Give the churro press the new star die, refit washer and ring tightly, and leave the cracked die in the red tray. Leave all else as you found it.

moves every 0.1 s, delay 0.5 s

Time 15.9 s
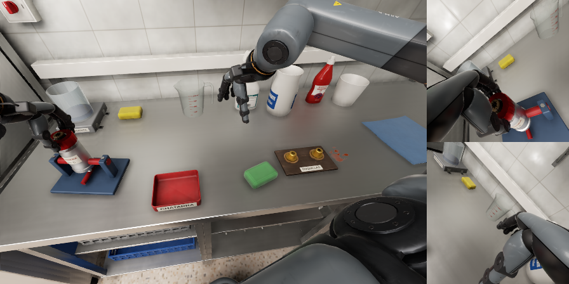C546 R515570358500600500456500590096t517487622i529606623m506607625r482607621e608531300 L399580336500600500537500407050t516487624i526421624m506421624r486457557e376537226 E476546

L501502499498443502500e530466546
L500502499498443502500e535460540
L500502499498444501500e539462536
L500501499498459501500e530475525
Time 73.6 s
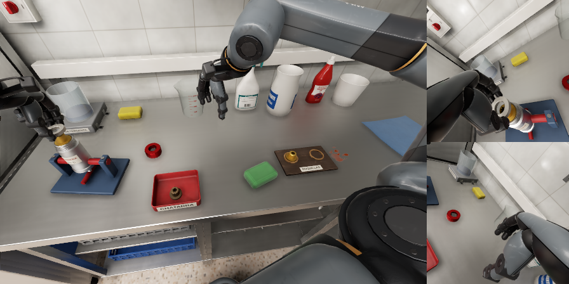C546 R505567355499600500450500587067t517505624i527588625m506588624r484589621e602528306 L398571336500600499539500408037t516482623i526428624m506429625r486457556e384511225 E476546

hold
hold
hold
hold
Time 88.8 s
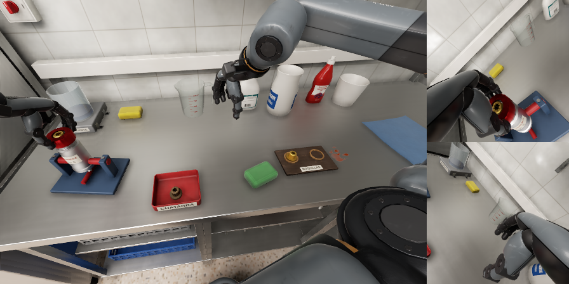C546 R511568356500600500452500588067t517505624i527588625m506588624r484589621e605526302 L399577337499600501478501402050t516489624i526422625m506421624r486457556e382516225 E476546

L500500500500560499500
L499500500500560499500
L499500500499546499500e525506544
L500500500499523500500
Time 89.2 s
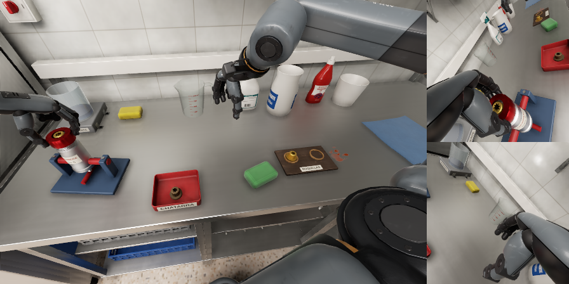C546 R511568356500600500452500588067t517505624i527588625m506588624r484589621e605526302 L399577336499600501421500438050t517489624i526422625m506422624r486457556e381527238 E476546

hold
hold
hold
L500500500500499500500t500486499i500507499m500507499
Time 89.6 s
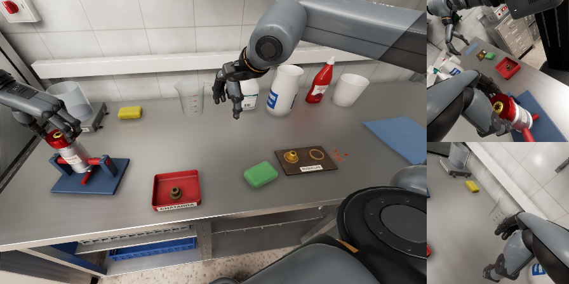C546 R511568356500600500453500588067t517505624i527588625m506588624r484589621e605526302 L399578336501600501402500519050t518489624i526422625m506422624r486457556e389533259 E476546

L499500500500497500500t501500500i500501500m500501500
L499500501500494499500t500501500i500499500m500499500
L499500501500489499500t501501500i500499500m500499500
L500501501500473500500t500502500i500498500m500498500
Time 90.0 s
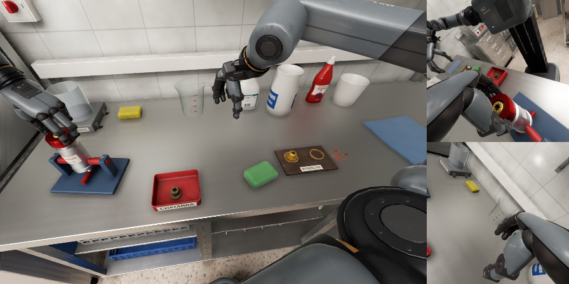C546 R511568356500600500453500588067t517505624i527588625m506588624r484589621e605526302 L399577336500600501405500530050t518489624i526422625m506422624r486457556e390532261 E476546

L500501500500456501500t500503500i500498500m500498500
L500501498500447500500t500506500i501492500m500493500r500502504e479488449
L501500498500446499500t499503500i501494500r500503506
L502500499501447500500t499501500r500503507
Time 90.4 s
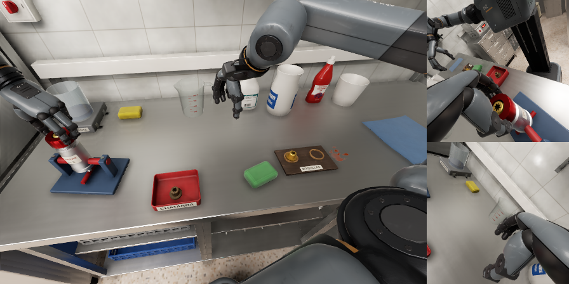C546 R511568356500600500452500588067t517505624i527588625m506588624r484589621e605526302 L399577336500600501403500523054t518491624i527420625m506420624r486457556e388532258 E476546

L502500500501448500500t499498500r500501506e496482458
L501500500501452500500r500500504
L501500500501456500500e502485476
L501500500501458500500r500500501
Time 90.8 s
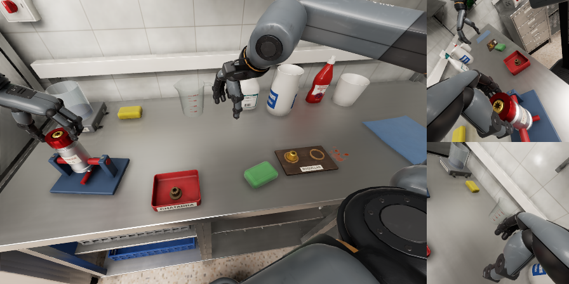C546 R511568356500600500452500588067t517505624i527588625m506588624r484589621e605526302 L399578336499600500409499459064t518495624i527414625m506415625r487458558e381528239 E476546

L501500500501458500500r500500501
L501500500501458501500
L501500501500455501500
L500500501500450501500e505493522
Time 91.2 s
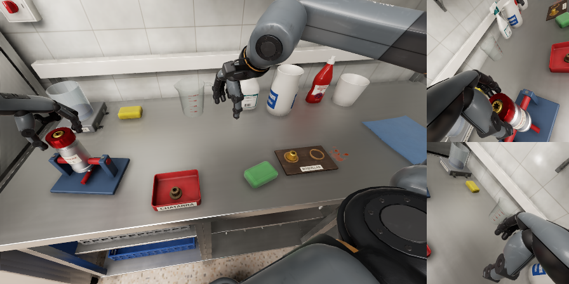C546 R511568356500600500452500588067t517505624i527588625m506588624r484589621e605526302 L398578336500600500460500408065t517494624i527413625m506413624r487460565e380521225 E476546

L499500501500446501500
L500499501500446502500
L500499501500446502500e517490544
L499499501499446501500e523488546
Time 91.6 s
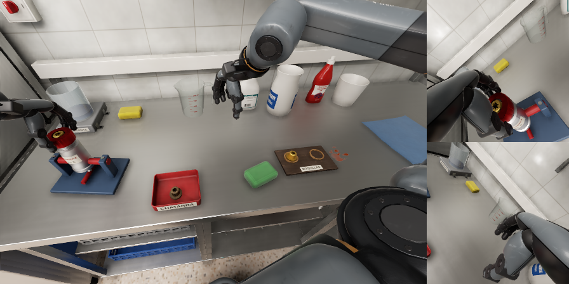C546 R511568356500600500452500588067t517505624i527588625m506588624r484589621e605526302 L399578336501600500522500403065t517494624i527413625m506413624r487460566e381520225 E476546

L499499500499446501500e527490546
L500499500499446502500
L500500500498446502500e530497542
L500501499498446501500e539487538
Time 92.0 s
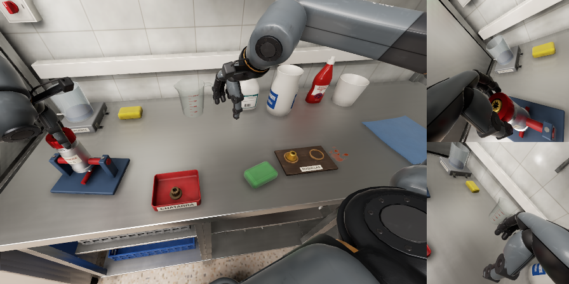C546 R511568356500600500452500588067t517505624i527588625m506588624r484589621e605526302 L399578336501600501585499448065t517494624i527413625m506413624r487460567e385516241 E476546

L501499500499462501500e533486525
L502497500499484501500
hold
L499499499500500500500
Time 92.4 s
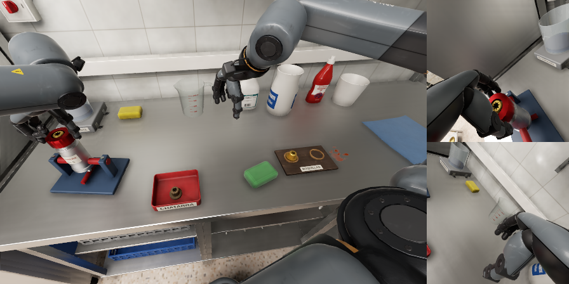C546 R511568356500600500453500588067t517505624i527588625m506588624r484589621e605526302 L399578336501600501597499526065t517494624i527413625m506413624r487460567e396513259 E476546

L499500500i500499500m500501500
L500500500500501500500t500494500i500505500m500507500
L500500500500503500500t500489500i499510500m500512500e502495498
L500500500500507500500t500489500i499510500m500512500e504490496
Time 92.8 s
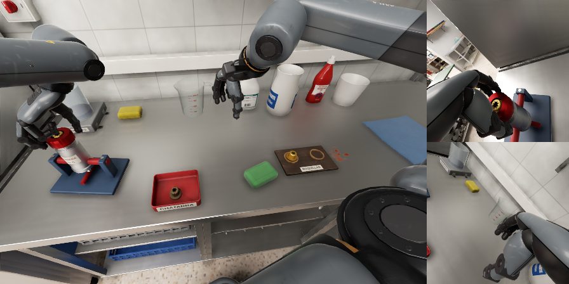C546 R511568356500600500452500588067t517505624i527588625m506588624r484589621e605526301 L399577336500600500576500565065t517494624i527413625m506413624r487460567e405510265 E476546

L500500499500512500500t500501500i499511500m500499500
L500500500500528499500t500494499i500501499m500503499e492490483
L500501500500546499500t500483498i500505499m500508498r500500497
L501501499501556499500t501472495i499509498m500513497
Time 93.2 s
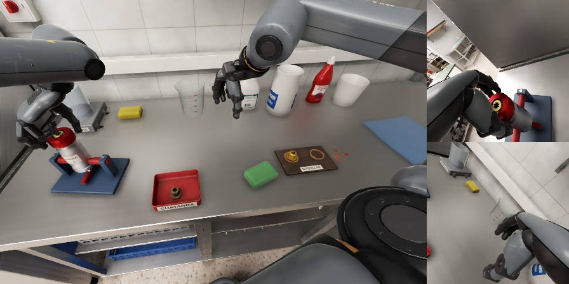C546 R511568356500600500452500588067t517505624i527588625m506588624r484589621e605526302 L399578336500600500576500564059t517491624i527415625m506417625r487460567e405509265 E476546

L501500499501559499500i499510499m500513497r500500497
L501501499500559499500t501472494i499513498m500516496r500500497
L501501499500559499500t501473495r500500497
L501501499501559499500r500500497e476514452
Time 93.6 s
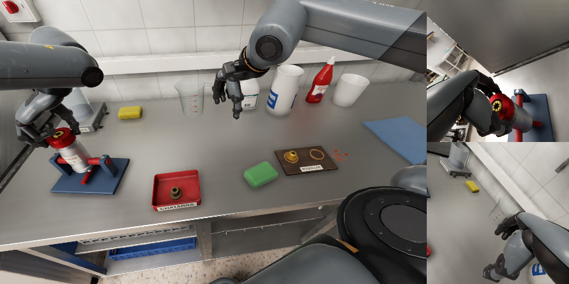C546 R511568356500600500453500588067t517505624i527588625m506588624r484589621e605526301 L399578336500600500596499527052t517488624i527420625m506419625r487460566e402505257 E476546

L501501499501557499500r500500497
L501501499500552499500
L500501499500546499500r500499498
L500501500500541498500
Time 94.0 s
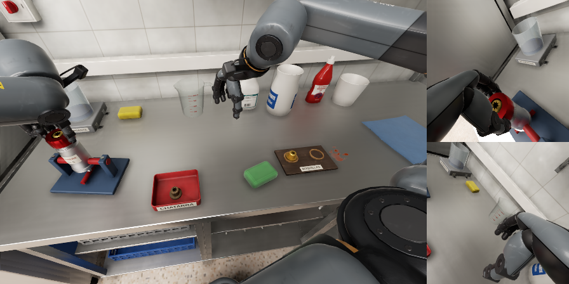C546 R511568356500600500452500588067t517505624i527588625m506588624r484589621e605526302 L399578336500600500582500442051t517487624i527420624m506419624r487460562e389508238 E476546

L500501500500539499500
L500501500500539499500r500499499e495513506
L500501500500538500500e492522511
L500500501500541500500e491529519
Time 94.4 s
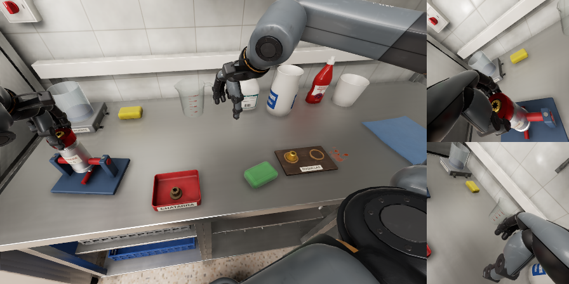C546 R511568356500600500452500588067t517505624i527588625m506588624r484589621e605526302 L399578336499600500517500401051t517487624i527420624m506419624r487460559e383513225 E476546

L500500501500547500500i499512499r500499499
L500500501499552499500
L500499502499556499500
L499499502500559499500
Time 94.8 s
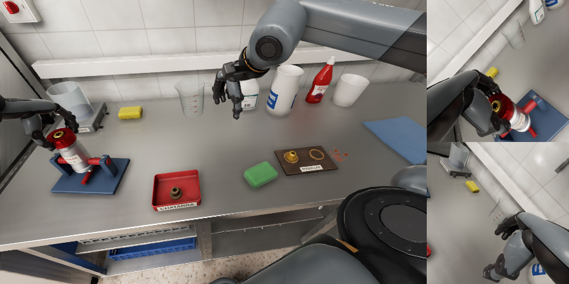C546 R511568356500600500452500588067t517505624i527588625m506588624r484589621e605526302 L399578336500600501467501406051t516487624i527421624m506420624r487458558e381519226 E476546

L499499502500560500500
L500499502500552500500
L500499502499530500500
hold
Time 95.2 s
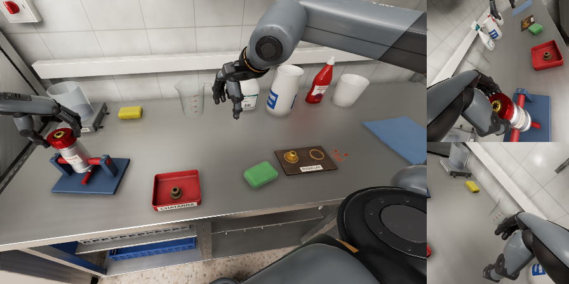C546 R511568356500600500453500588067t517505624i527588625m506588624r484589621e605526302 L399579336500600501408500460051t517487624i526421625m506420624r486457557e381529242 E476546

L501498501
L501498501500500501500
hold
hold
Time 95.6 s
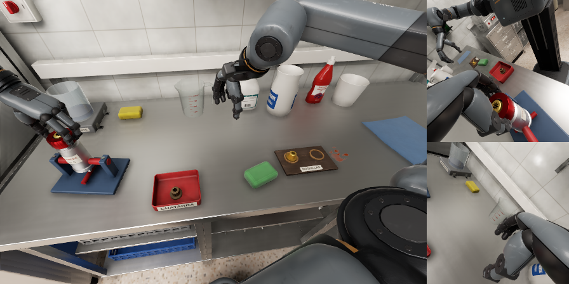C546 R511568356500600500453500588067t517505624i527588625m506588624r484589621e605526302 L399579336501600501404501527051t519487624i527420625m506420624r486457556e389535260 E476546

L501500500500500500500
Lt499472494
hold
hold
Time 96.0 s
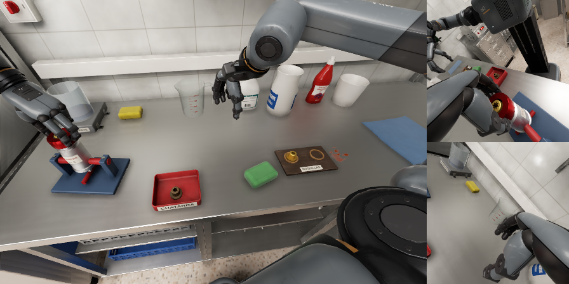C546 R511568356500600500452500588067t517505624i527588625m506588624r484589621e606526302 L399579336501600501405501530051t519487624i527420625m506420624r486457556e389535261 E476546

L501499502499499501500t499479497i500509499m500511498
L501498502499497501500t500493500i500503500m500504500
L501498502499494501500t500501500i500499500m500499500
L501499502500488501500t500501500i500499500
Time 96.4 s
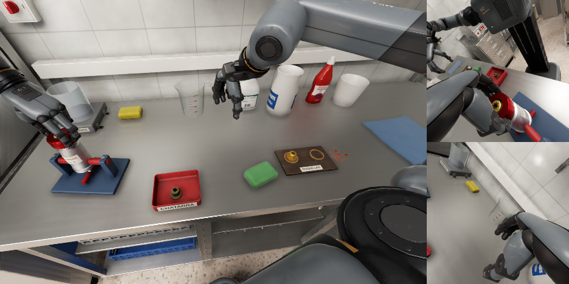C546 R511568356500600500452500588067t517505624i527588625m506588624r484589621e606526302 L399579336501600501405501530051t518487624i526421625m506420624r486457556e389535260 E476546

L501499501500472501500t500501500i500498500m500498500
L500500500499455501500t500501500i500498500m500497500e480490458
L500500498500447500500t501504500i501495500m500494500r500501502
R499498498500500500500 L500500497500446500500t500504500i501495500r500501505
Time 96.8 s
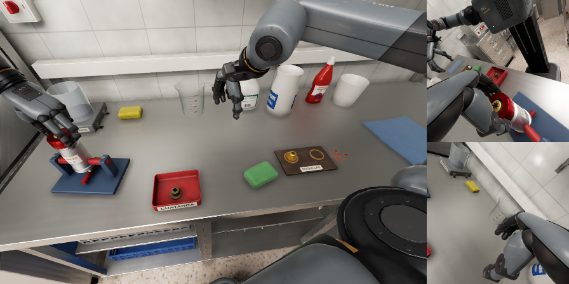C546 R511568356500600500452500588067t517505624i527588625m506588624r484589621e605526302 L399579336501600501404501528052t518489624i527420625m506420625r486457556e389535260 E476546

R500499499 L500500497500447500500r500502506
L501500500500447500500t499500500r500502506e495483457
L501501500500451501500r500501505
L501500500501455501500
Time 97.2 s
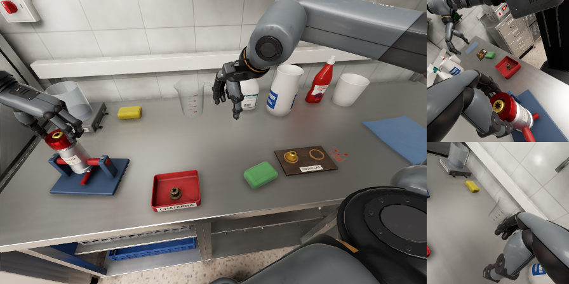C546 R511568356500600500453500588067t517505624i527588625m506588624r484589621e605526301 L399579336500600500402500479058t518492624i527417625m506417625r486457557e382531244 E476546

L501500501501456500500r500500502
L501499501501456500500
L500499501501456501500r500500501
L500500501501452502500e503494512
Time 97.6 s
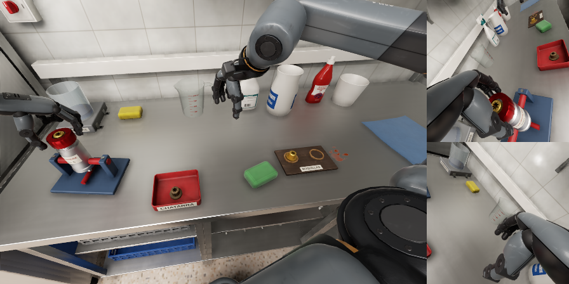C546 R511568356500600500452500588067t517505624i527588625m506588624r484589621e605526302 L399579336500600499446500416065t517495624i527413625m506413625r487460564e379525227 E476546

L500499501501448502500
L499499501501446501500
L499499501500446501500
L499498501500446502500e517492547
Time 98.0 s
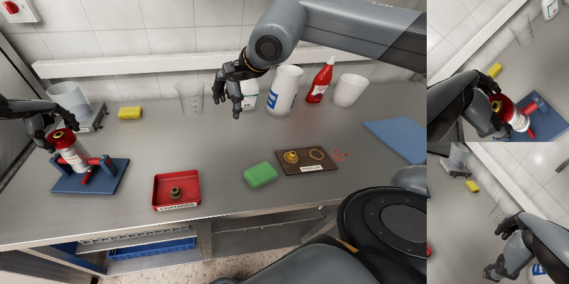C546 R511568356500600500452500588067t517505624i527588625m506588624r484589621e605526302 L399578336501600500509499400065t517494624i527413625m506413625r487460566e379524224 E476546

L499498501499445502500
R501500500 L499498501499446502500
L500499501499446502500e529491543
L499500500499446502500e538478539
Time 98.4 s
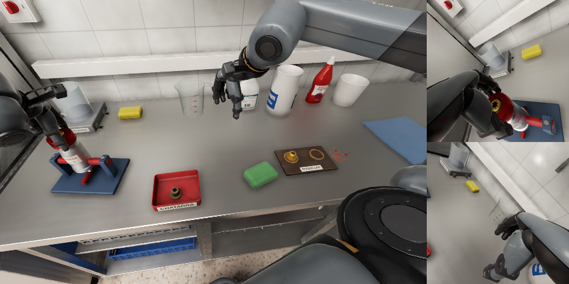C546 R511568356500600500453500588067t517505624i527588625m506588624r484589621e605526302 L399579336502600501575499434065t517494624i527413625m506413625r487460567e382522237 E476546

L499498500499448502500e542475534
L500497500499466502500e530484522
L500497500500487501500
hold
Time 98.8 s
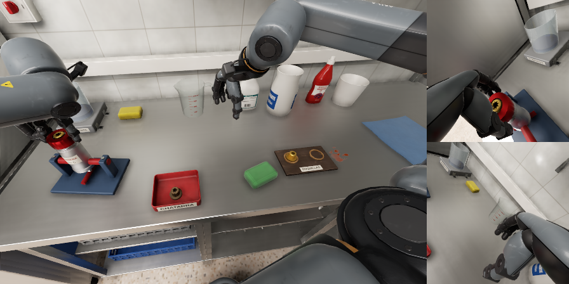C546 R511568356500600500453500588067t517505624i527588625m506588624r484589621e605526302 L399579336502600501598498520065t517494624i527413625m506413625r487460567e391519256 E476546

hold
hold
hold
L501500500499501500500t500496500i500504500m500505500e503497500
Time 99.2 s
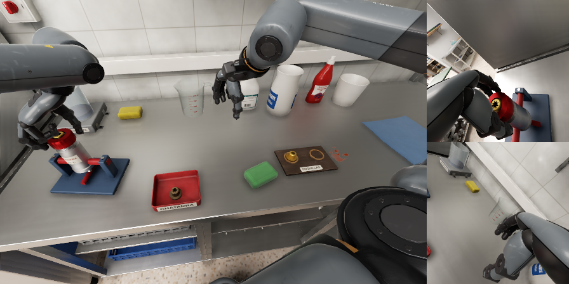C546 R511568356500600500453500588067t517505624i527588625m506588624r484589621e605526301 L399578336500600501576499565065t517494624i527413625m506413625r487460567e403512265 E476546

L500500500500504500500t500490500i499509500m500511500e504494499
L500500500500509500500t500489500i499511500m500512500e503490496
L500500499500515500500t500490500i500503500m500500499
L500500500500533500500t500497499m500502499
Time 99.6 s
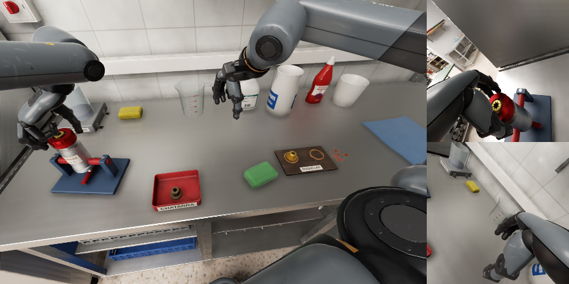C546 R511568356500600500452500588067t517505624i527588625m506588624r484589621e605526302 L399578336500600501576499565065t517494624i527413625m506413625r487460567e403512265 E476546

L500501500500550499500t500486498i500506499m500507498r500500498
L500500499501557499500t501477496i499512498m500513497r500500497
L500500499501559499500t502474496i499513498m500514497
L500500499501559499500t502473495i499514498m500515497r500500497e472507450
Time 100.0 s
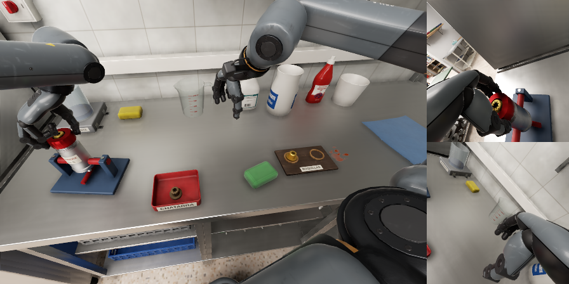C546 R511568356500600500452500588067t517505624i527588625m506588624r484589621e605526302 L399578336500600500582500557053t517489624i527419625m506419625r487460567e404509264 E476546

L501500499501559499500r500500497
L501500499500558499500r500500497
L501501499500556499500r500500497e487512463
L501501499501549499500
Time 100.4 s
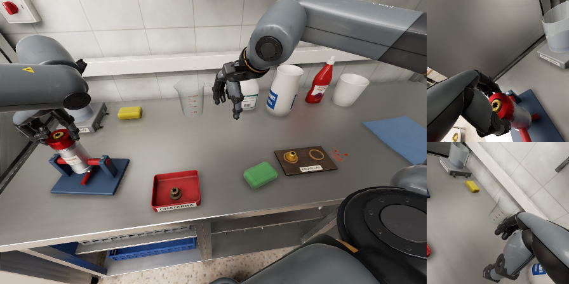C546 R511568356500600500452500588067t517505624i527588625m506588624r484589621e605526302 L399579336500600500599500487051t517487623i527420625m506419624r487460564e392508247 E476546

L501501499500543498500r500499497
L500501499500540498500
L500501499500539499500
L500501500499538500500r500499499e496512509
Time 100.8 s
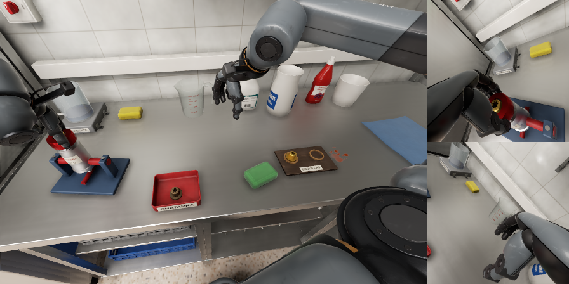C546 R511568356500600500452500588067t517505624i527588625m506588624r484589621e605526302 L399579336500600500553500415051t517487624i527420625m506419624r487460561e384513228 E476546

L500500500499539500500e493521514
L500500500500543499500e491531521
L500500500500548499500e495531531
L499499500500553500500
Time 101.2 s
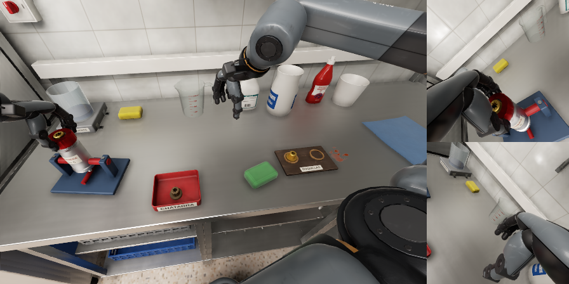C546 R511568356500600500453500588067t517505624i527588625m506588624r484589621e605526302 L399579336500600501491501400051t516487623i527420625m506419624r487459558e382516224 E476546

L499499501500557500500
L499499501499559500500
L499499501499559500500e527508559
L500498501499546500500
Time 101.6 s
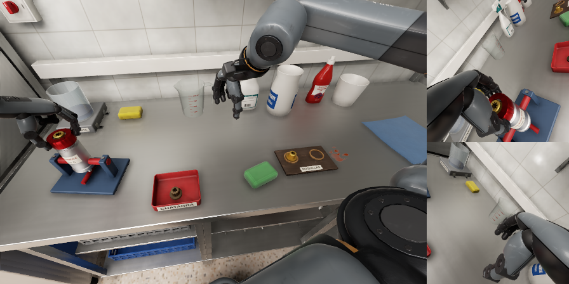C546 R511568356500600500452500588067t517505624i527588625m506588624r484589621e606526302 L399579336500600501428501431051t516487624i527420625m506420624r487458557e379527233 E476546

L500498501500523501500
L500498501500506501500
L500498500
hold
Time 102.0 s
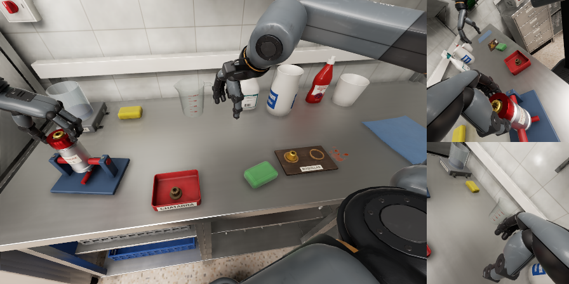C546 R511568356500600500453500588067t517505624i527588625m506588624r484589621e605526302 L399579335501600501400501499051t517487624i527420625m506420624r487458557e386534255 E476546

Lt501486499i500507500m500507499
L500498501500498500500t501500500i500501500m500501500
L500498501500496500500t500501500i500499500m500499500
L500499500500493501500t500501500i500498500m500499500
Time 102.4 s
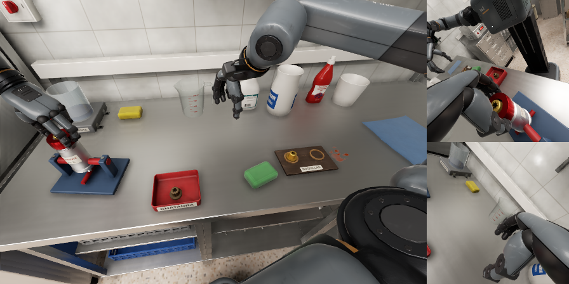C546 R511568356500600500452500588067t517505624i527588625m506588624r484589621e605526302 L399579336501600501405501530051t518487624i527420625m506420625r487458557e389534260 E476546

L500500500499481501500t500501500i500498500m500498500e491494484
L501500500499462500500t500502500i500498500m500498500
L501500499500450500500t500506500i501495500m500494500r500501503e479488452
L500501497501446500500t499505500m500496500r500501505
